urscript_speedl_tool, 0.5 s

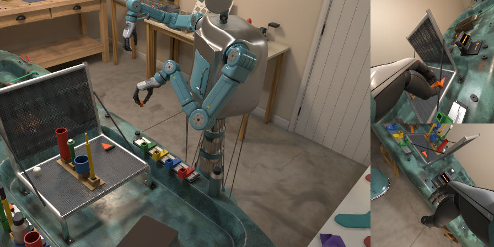R -256 758 1906, 16 95 26, -51 30 -80, 44, tips 15 17 125, 23 76 125, 7 76 126. L -154 851 1446, -18 98 0, 94 17 29, 10, tips 15 -34 124, 24 -59 125, 7 -59 125. Base. Camera 1066, 4 55 83, 100 -6 0

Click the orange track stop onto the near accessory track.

speedl(in_tool([0.000, 0.000, 0.000, 0.00, 0.00, 0.00]), a=5) # right
rq_move(139) # right
set_thumb([0.000, 0.000, 0.000]) # right
set_index([0.000, 0.000, 0.000]) # right
set_middle([0.000, 0.000, 0.000]) # right
speedl(in_tool([-0.007, 0.001, 0.009, 0.00, -0.01, -0.02]), a=5) # left
rq_move(255) # left
set_thumb([0.000, 0.000, 0.000]) # left
set_index([0.000, 0.000, 0.000]) # left
set_middle([0.000, 0.000, 0.000]) # left
set_base([0.000, -0.002, -0.046])
